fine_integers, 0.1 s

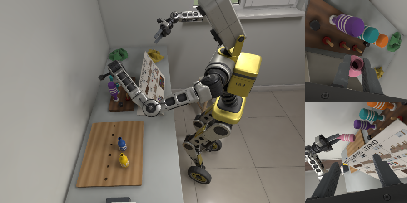R 542 -155 373, 29 85 -44, 24 -51 -83, 60. L 619 236 291, 44 -43 -79, 53 -58 62, 21. Base. Camera -33 899 1003, 36 -59 -73, -88 -47 -5
54170,-15501,37321,-20540,-745,-4525,5961,61899,23587,29066,23355,9195,3597,2071,0,0,0

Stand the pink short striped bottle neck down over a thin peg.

55205,-13875,38384,-19206,-32,-3823,5961,61084,19343,31681,21824,9539,2588,45,-1,2,0
